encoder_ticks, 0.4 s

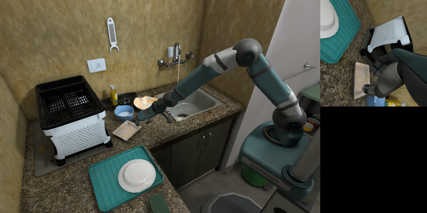R joints -35 37 101 -5 -37, 592 368 143, 43 -14 -89, 43 90 6, 34, tips 15 22 124, 21 71 125, 4 72 125. Torso joints 693. Base. Camera -20 775 762, 62 -54 -57, -65 -76 1
1645,2465,3199,1987,1624,34,15,22,124,21,71,125,4,72,125,693,0,0,2048

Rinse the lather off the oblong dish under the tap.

1692,2535,3134,1947,1918,34,15,23,124,21,71,125,4,71,125,693,0,0,2048
